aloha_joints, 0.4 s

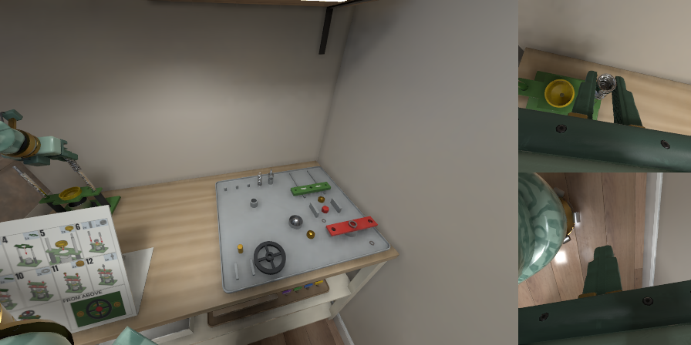R joints -7 13 -26 42 -2 -19 -3, 151 -289 466, 19 -5 -98, 66 -73 17, 0. L joints 82 104 -80 78 99 -51 -154, 377 785 1103, 57 39 -72, 56 -83 0, 20. Torso joints 367. Base. Head 20 38. Camera 137 30 1417, 74 27 -61, 34 -94 0
[1.432, 1.810, -1.395, 1.355, 1.726, -0.899, -2.694, 0.18, -0.122, 0.228, -0.456, 0.731, -0.035, -0.330, -0.046, 0.00, 0.367, 0.000, 0.000, 0.000, 0.348, 0.662]

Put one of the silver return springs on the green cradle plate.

[1.375, 1.788, -1.529, 1.341, 1.691, -0.684, -2.721, 0.16, -0.122, 0.228, -0.455, 0.732, -0.035, -0.330, -0.046, 0.00, 0.367, 0.000, 0.000, 0.000, 0.348, 0.662]
